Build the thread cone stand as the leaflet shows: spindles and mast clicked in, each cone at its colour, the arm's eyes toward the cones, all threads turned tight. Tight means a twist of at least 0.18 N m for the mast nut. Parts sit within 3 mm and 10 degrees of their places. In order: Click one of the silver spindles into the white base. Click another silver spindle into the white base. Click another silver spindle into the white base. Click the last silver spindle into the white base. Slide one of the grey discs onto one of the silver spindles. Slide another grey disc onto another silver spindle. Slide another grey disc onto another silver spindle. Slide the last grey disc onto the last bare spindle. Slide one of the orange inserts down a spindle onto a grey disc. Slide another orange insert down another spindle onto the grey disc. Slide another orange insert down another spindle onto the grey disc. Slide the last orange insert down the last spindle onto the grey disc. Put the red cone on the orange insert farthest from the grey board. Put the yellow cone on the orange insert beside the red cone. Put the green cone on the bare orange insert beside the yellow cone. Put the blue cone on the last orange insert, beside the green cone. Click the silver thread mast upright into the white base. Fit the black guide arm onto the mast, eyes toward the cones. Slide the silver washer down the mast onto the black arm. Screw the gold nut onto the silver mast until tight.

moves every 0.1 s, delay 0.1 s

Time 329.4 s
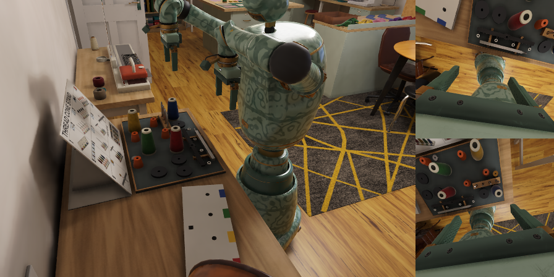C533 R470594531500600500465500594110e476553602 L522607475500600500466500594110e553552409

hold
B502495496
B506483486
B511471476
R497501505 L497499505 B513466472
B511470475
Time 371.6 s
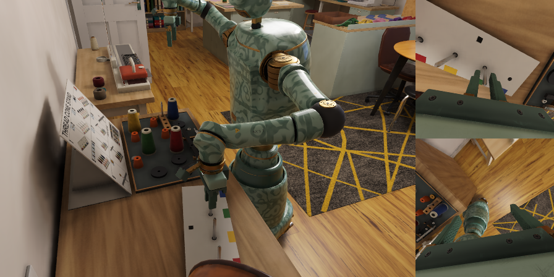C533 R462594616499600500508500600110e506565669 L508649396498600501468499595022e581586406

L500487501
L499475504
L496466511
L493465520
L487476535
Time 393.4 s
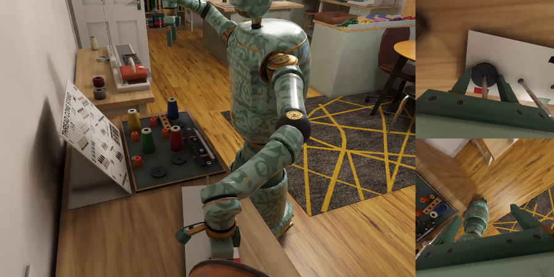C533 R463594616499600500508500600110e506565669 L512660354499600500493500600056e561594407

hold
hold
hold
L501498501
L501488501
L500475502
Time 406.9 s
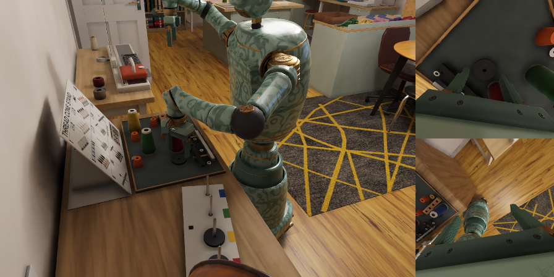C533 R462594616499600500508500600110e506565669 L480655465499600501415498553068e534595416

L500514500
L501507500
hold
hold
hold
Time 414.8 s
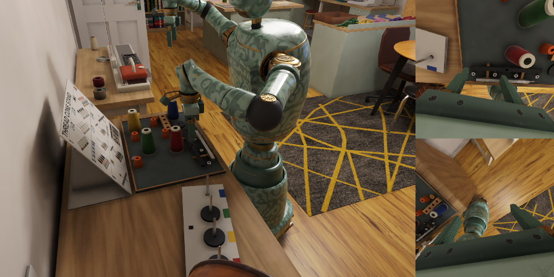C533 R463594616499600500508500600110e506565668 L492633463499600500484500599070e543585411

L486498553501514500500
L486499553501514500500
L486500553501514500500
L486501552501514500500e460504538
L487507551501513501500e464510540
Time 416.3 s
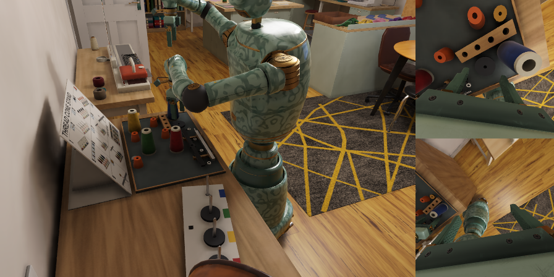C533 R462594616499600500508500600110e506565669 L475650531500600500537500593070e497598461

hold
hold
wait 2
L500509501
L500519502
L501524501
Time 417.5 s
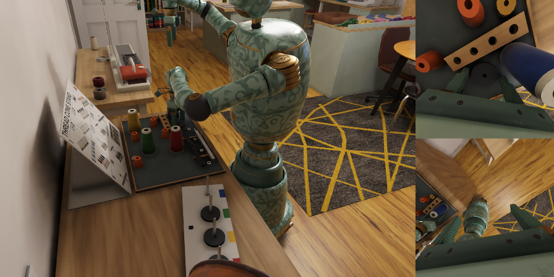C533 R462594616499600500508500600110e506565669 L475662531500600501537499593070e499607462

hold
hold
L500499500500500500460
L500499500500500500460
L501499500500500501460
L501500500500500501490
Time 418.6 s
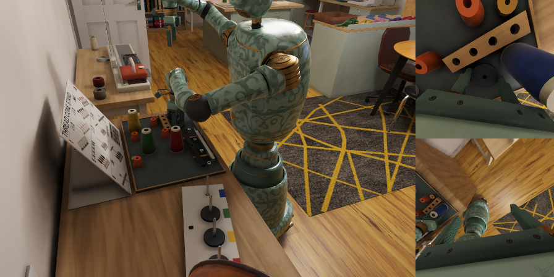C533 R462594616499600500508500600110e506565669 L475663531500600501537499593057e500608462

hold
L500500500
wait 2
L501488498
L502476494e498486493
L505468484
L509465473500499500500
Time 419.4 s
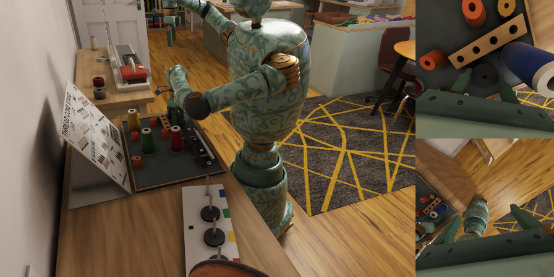C533 R462594616499600500508500600110e506565669 L475658530499600501537499593057e499605461

L512467464500497500500
L513471459499496499500
L513472458499496499500e519479463
L513472457500496499500e523481463
L514475456500496499500e527481463
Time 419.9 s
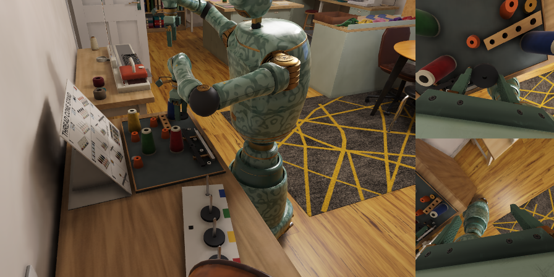C533 R462594616499600500508500600110e506565669 L481641511499600501532500595057e505592442

L514478454499496499500e530484464
L515485452499495499500
L515494450499495499500
L515498449500495499500
L515500448500494500500
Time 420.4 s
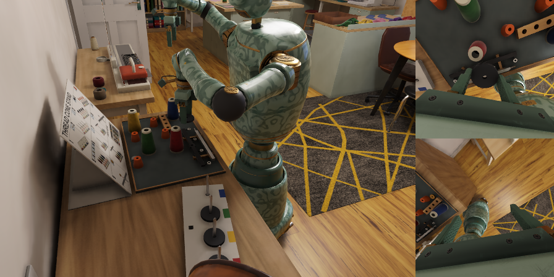C533 R462594616499600500508500600110e506565669 L488631486499600501524499597057e523585422

L516501449499495500500
L516502449499495499500
L515502449499494499500
L515502449499495500500
L516502448500495500500
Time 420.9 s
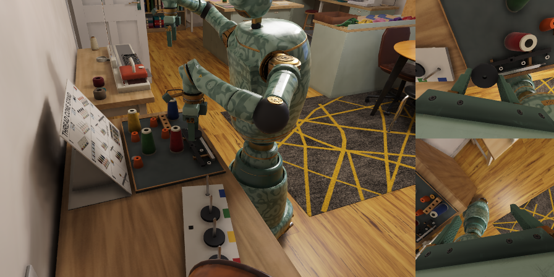C533 R462594616499600500508500600110e506565669 L495632458499600501514499599057e549586409

L516502449500495499500
L515502449499495500500
L514502451499496500500
L514503456499497500500
L512506463499498500500
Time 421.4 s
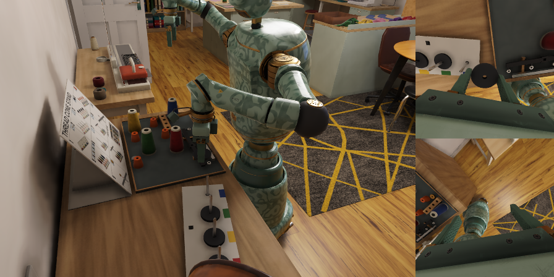C533 R462594616499600500508500600110e506565669 L502633433498600501506499600057e572586406

L508509473
L504510484
L502506493
L501502498
hold
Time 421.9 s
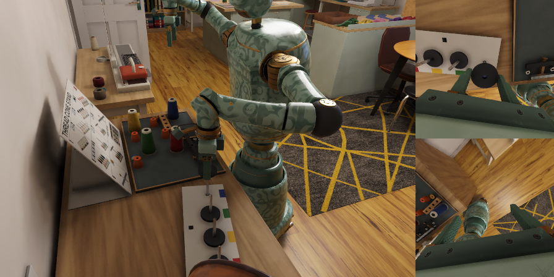C533 R462594616499600500508500600110e506565669 L506637417498600500504500600057e579586406

hold
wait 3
L501504501500500499500
L501509501501500499500
L500511501
L500511500
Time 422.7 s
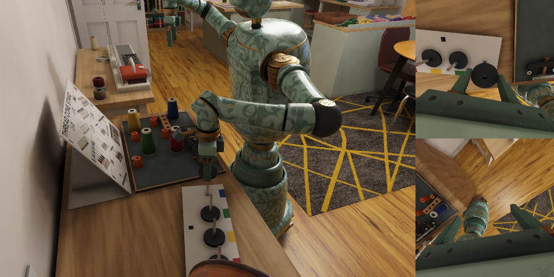C533 R462594616499600500508500600110e506565669 L506639417499600501504499600057e578586406

L500516500
L500521500
L501525500
L501525500
L500523500
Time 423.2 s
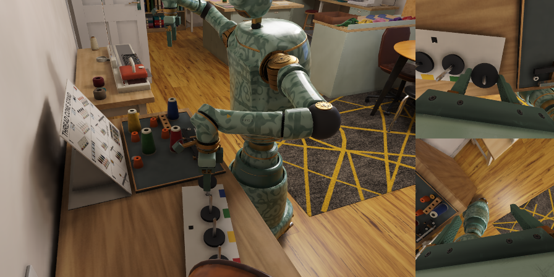C533 R462594616499600500508500600110e506565669 L506650417499600501504499600057e578588406

L500520500
L501515500
L501510500
L501505500
hold
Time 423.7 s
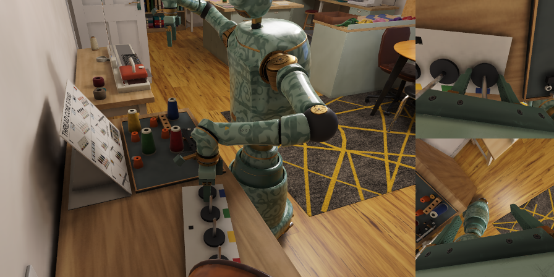C533 R462594616499600500508500600110e506565669 L506660417499600501504499600057e577590406

L500500500
hold
L500500500500500499510
hold
L500498501500500500500
L499489501
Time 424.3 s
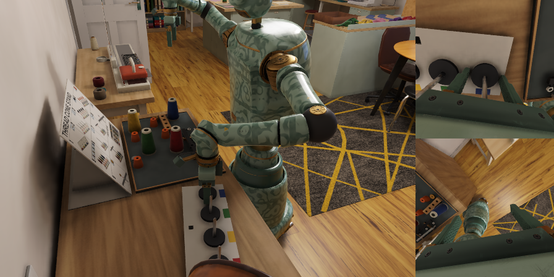C533 R462594616499600500508500600110e506565669 L506660417500600501504499600067e576590406

L496480503
L484478511
L470480518500500500492
L462486523
L459491526500500500486
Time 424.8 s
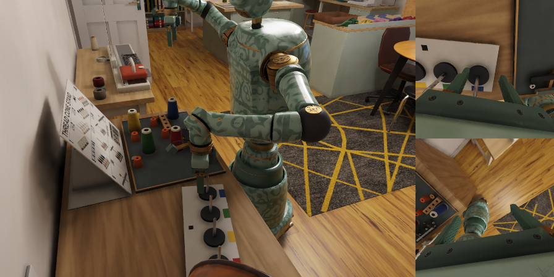C533 R463594616499600500508500600110e506565669 L499651422499600501504499600067e570590406

L458492526
L459492526500500501494
L459493526
L459494526
L458495527
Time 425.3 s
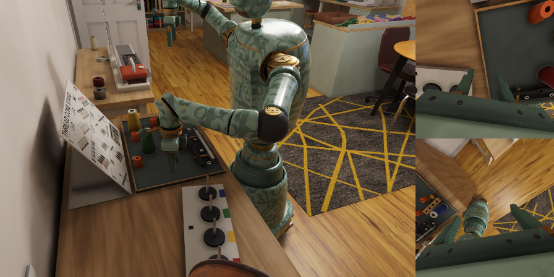C533 R462594616499600500508500600110e506565668 L477647436499600501504499600047e545593411

L458495527
L459496526
L459496525
L463499522
L470503519499500501500
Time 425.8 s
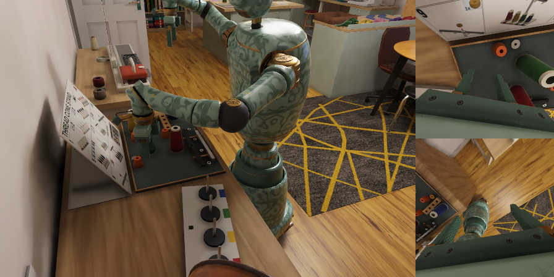C533 R462594616499600500508500600110e506565669 L454644451500600501504499600047e521593424

L479507513
L486509508
L493506503
hold
hold
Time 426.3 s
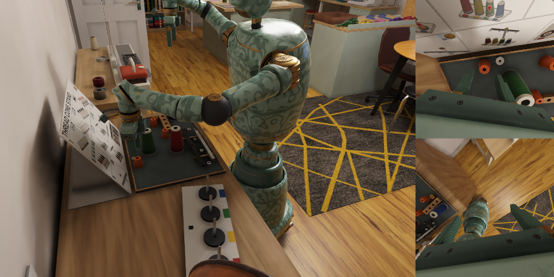C533 R462594616499600500508500600110e506565669 L443647458500600501504499600047e512595434

hold
L501500500
hold
hold
L501509500
L501519499
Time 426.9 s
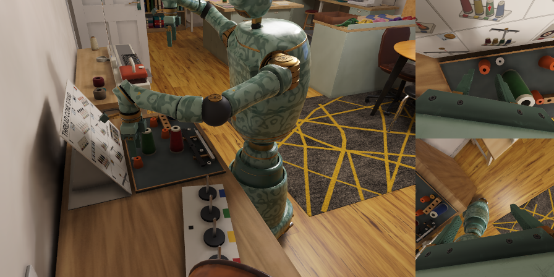C533 R462594616499600500508500600110e506565669 L443647458499600501504500600047e512595433

L501523499
L501522500
L500519500
L500515500
L500507500
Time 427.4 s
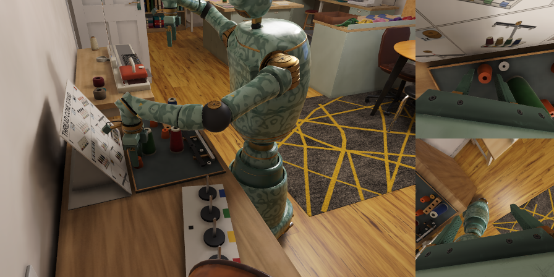C533 R462594616499600500508500600110e506565669 L443659457499600501504500600047e513601435

hold
hold
L501499500500500500460
L501499500500500500460
L501499500500500500467
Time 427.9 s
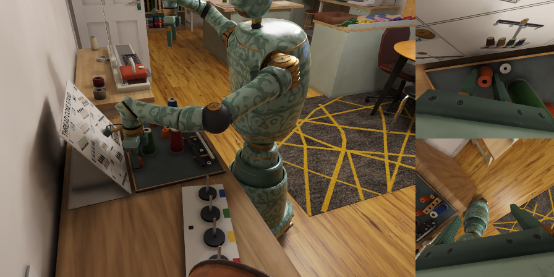C533 R462594616499600500508500600110e506565669 L443660457499600501504499600033e513602435

hold
L500500500
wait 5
L502488498
L505477493
L514475481
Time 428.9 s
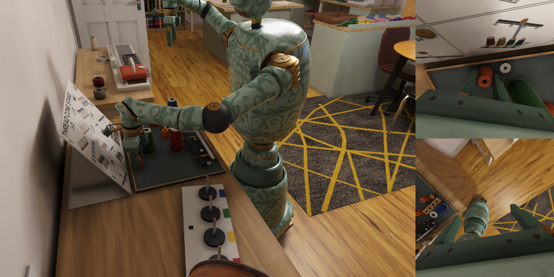C533 R462594616499600500508500600110e506565669 L443659457499600501504500600033e513601434

L522478470501499500500
L527481462
L529484459500499499500
L530485458500499499500
L530485458500499500500
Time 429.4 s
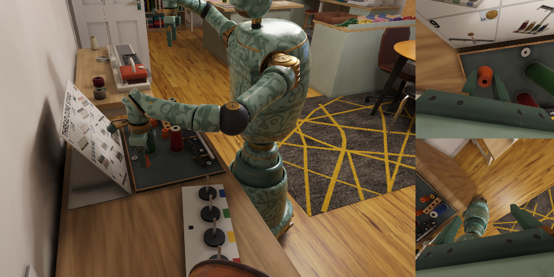C533 R462594616499600500508500600110e506565669 L454647441498600501503499600033e525595421

L530485458500498500500
L530486458
L530486458500499499500
L530485458500498499500
L530487458
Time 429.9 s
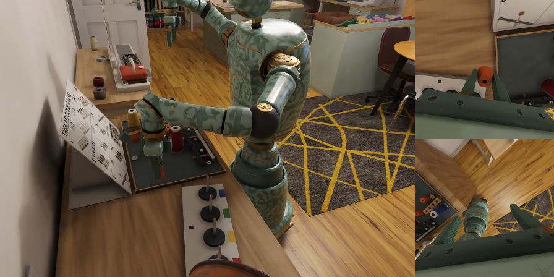C533 R462594616499600500508500600110e506565669 L470640418498600501500499600033e543591411

L529490458500499500500
L530493457499498500500
L530495458
L530496458500498499500
L530495457
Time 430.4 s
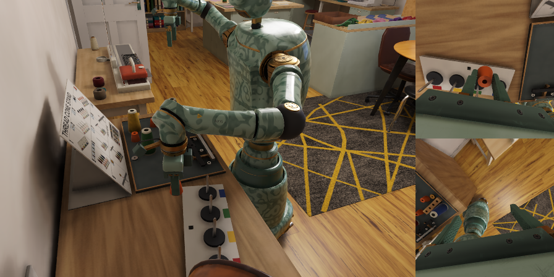C533 R463594616499600500508500600110e506565669 L486635394498600501497499600033e558589407

L530496457500499500500
L531496457499499500500
L530496458499498500500
L529497459
L527499462499499500500
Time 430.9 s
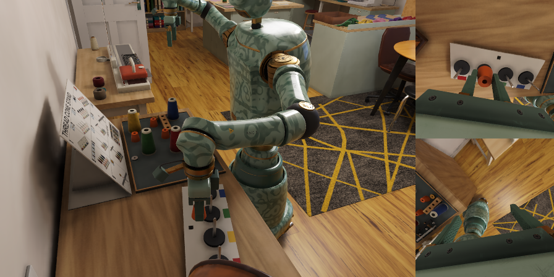C533 R463594616499600500508500600110e506565669 L502633370498600501494499600033e565587406

L523502468
L516506478
L509509486
L503507493
hold
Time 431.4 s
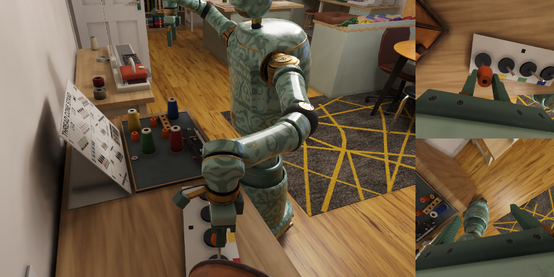C533 R463594616499600500508500600110e506565669 L512635355498600500494499600033e564588406

hold
L501499501
hold
hold
hold
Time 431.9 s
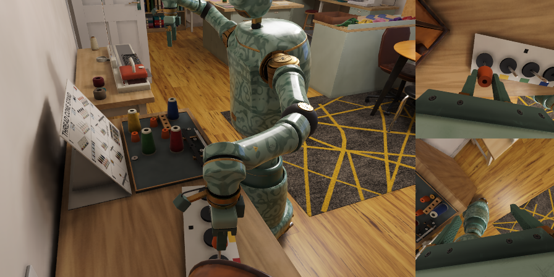C533 R462594616499600500508500600110e506565669 L512636354498600500494500600033e564588406

L500504500
L500510500
L500513500499500499500
L500515500
L500521501
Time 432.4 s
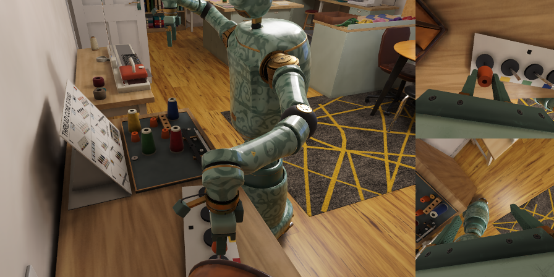C533 R463594616499600500508500600110e506565669 L512640354499600499493501600033e564589406

L500526500
L501526500500500501500e499504499
L501523500
L501516500
L500511500
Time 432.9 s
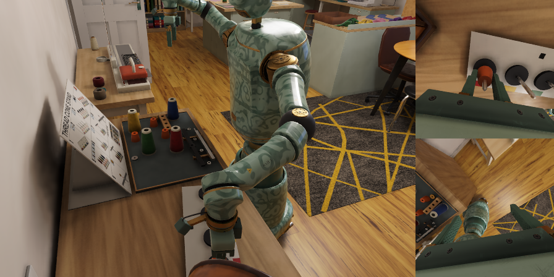C533 R463594616499600500508500600110e506565669 L512654354498600499493501600033e564592406

L500505500
hold
hold
L501500500500500500512
hold
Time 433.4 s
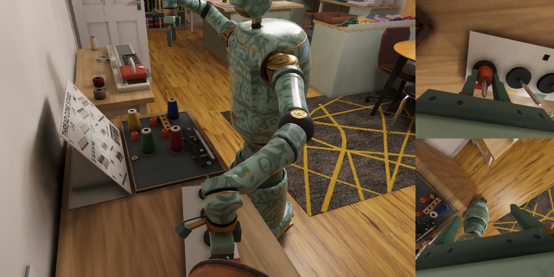C533 R463594616499600500508500600110e506565669 L512656354498600499493501600037e563593406

L500498500
L500487501
L500475501
L500462504
L497455509
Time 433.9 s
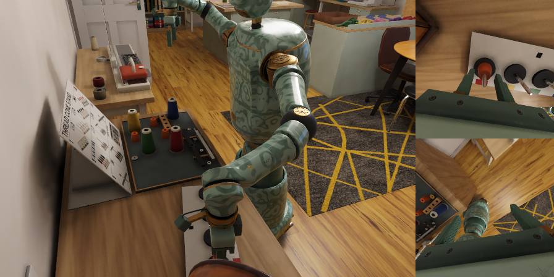C533 R463594616499600500508500600110e506565669 L512649354498600499493501600045e564592406

L492462523500498500500
L487476537500496500500
L485487546501495499500
L483495551501495499500
L482499552501495500500
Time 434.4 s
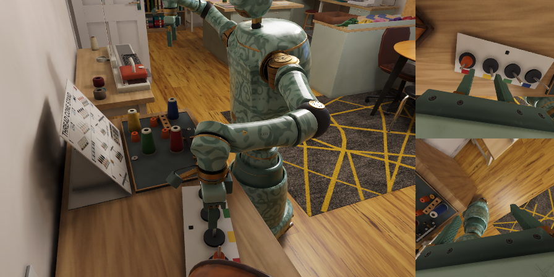C533 R463594616499600500508500600110e506565669 L508634369498600499489501599045e571587406

L482499552502494500500
L483499553502493500500
L482500553501494500500
L482499552501494500500
L482499552501493500503
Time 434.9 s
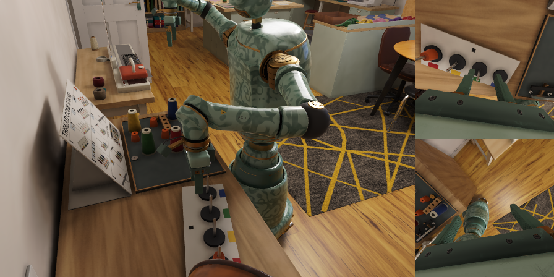C533 R463594616499600500508500600110e506565669 L498633397499600499478501597045e571587406

L483499552501493500500e480499501
L482499553501493500500e476497502
L482499552501493500500
L483499552501493500500
L483499552501493500500
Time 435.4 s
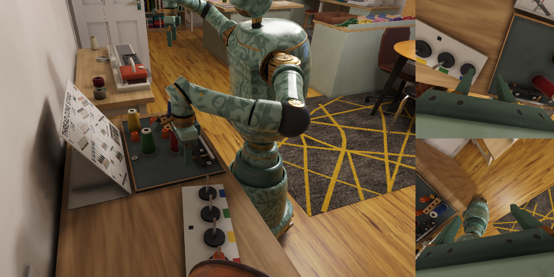C533 R463594616499600500508500600110e506565669 L488633428499600500463500593048e559587407

L482498551501494501500
L483498551501494501500
L483498551501493500500
L483499551501493500500
L482499551501494500500
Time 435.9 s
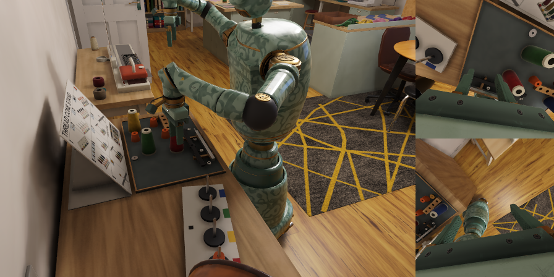C533 R463594616499600500508500600110e506565669 L479632457500600500452500587048e540585412

L482499550500494501500
L483499551500494501500
L483499551501494501500
L483501550501494500500
L483509548501495500500
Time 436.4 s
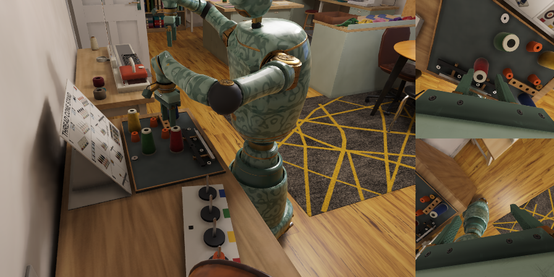C533 R462594616499600500508500600110e506565669 L470632484500600500442500581048e518581426

L485519544501496501500e472513532
L488526535e479520527
L491528526500499501500e486521521
L494524518
L496517512
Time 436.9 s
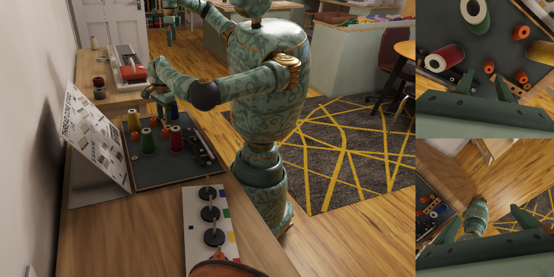C533 R462594616499600500508500600110e506565669 L463644504500600500437500578048e504587443

L498509506
L500503502501500500500
hold
hold
hold
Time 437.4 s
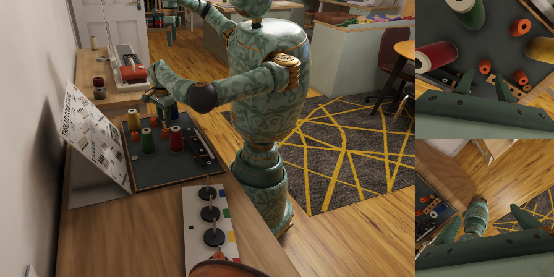C533 R462594616499600500508500600110e506565669 L463647507500600501437499578048e503591446

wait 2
L500510500
L500520500500500501500
L500524500
L501523499
L501520500
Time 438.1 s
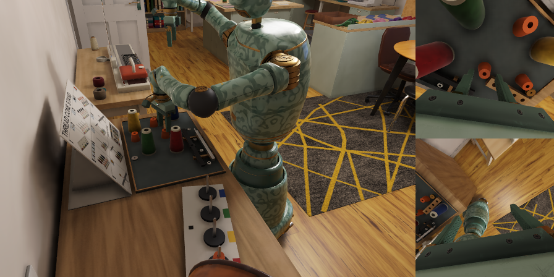C533 R462594616499600500508500600110e506565669 L462654507499600501437499578048e503595446

L500514500
L500507500
hold
L501500500
L501500500500500500460
